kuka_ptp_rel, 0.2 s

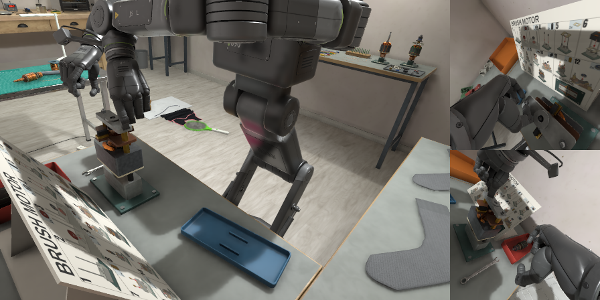R joints 108 78 -123 124 59 -23 29, 436 -247 1020, 25 17 -95, 78 54 31, 33, tips 15 13 109, 15 80 110, 7 43 74, -10 40 66, -22 39 59. L joints 96 -3 -100 81 79 -112 149, 444 -23 1024, -1 -1 -100, -38 -93 1, 7, tips 17 -31 107, 18 -63 108, 6 -43 74, -10 -40 66, -21 -39 60. Torso joints 359. Base. Camera 694 490 1303, -64 -56 -52, -69 72 6

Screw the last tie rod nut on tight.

R: PTP_REL {A1 -1.74, A2 0.04, A3 1.30, A4 -0.12, A5 -0.68, A6 0.09, A7 0.23}
R: GRIP(33.5)
L: PTP_REL {A1 0.55, A2 -3.92, A3 -2.98, A4 -10.80, A5 11.02, A6 -1.37, A7 12.82}
SET_torso({t1 2.9})
